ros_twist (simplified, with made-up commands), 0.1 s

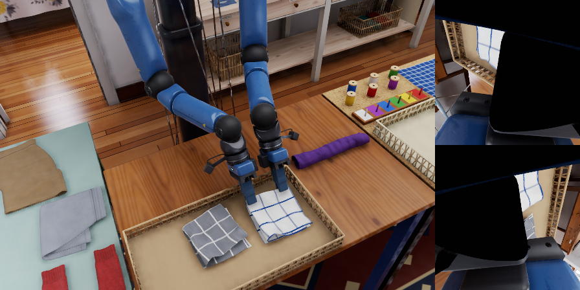R 587 -58 47, 53 3 -85, 85 0 53, 5. L 587 48 47, 53 0 -85, -85 -1 -53, 4. Base. Camera 1134 -334 872, -68 24 -70, 39 92 -7

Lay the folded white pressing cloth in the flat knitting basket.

right_twist: {linear: {x: -0.038, y: -0.001, z: -0.033}, angular: {x: 0.01, y: 0.12, z: 0.04}}
right_gripper: {position: 0.000}
left_twist: {linear: {x: -0.037, y: -0.002, z: -0.033}, angular: {x: -0.03, y: 0.11, z: 0.00}}
left_gripper: {position: 0.000}
cmd_vel: {linear: {x: 0.000, y: 0.000}, angular: {z: 0.00}}
